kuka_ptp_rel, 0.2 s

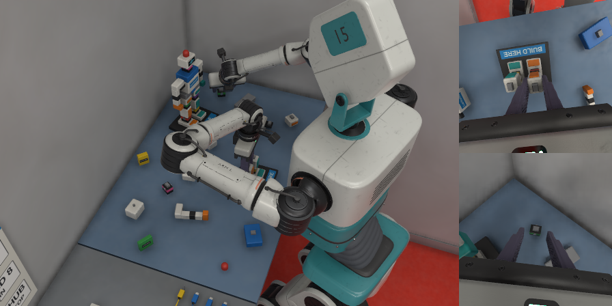R joints 90 13 -124 51 -107 57 89, 719 -258 62, 47 -35 -81, -60 -80 0, 52. L joints 96 15 -106 108 -89 74 -67, 367 14 96, 0 0 -100, -37 93 0, 29. Torso joints 333. Base. Camera -293 857 1389, 43 -50 -75, -75 -66 1

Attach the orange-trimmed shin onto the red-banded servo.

L: PTP_REL {A1 0.10, A2 0.00, A3 0.09, A4 0.35, A5 0.04, A6 0.07, A7 0.34}
L: GRIP(19.2)
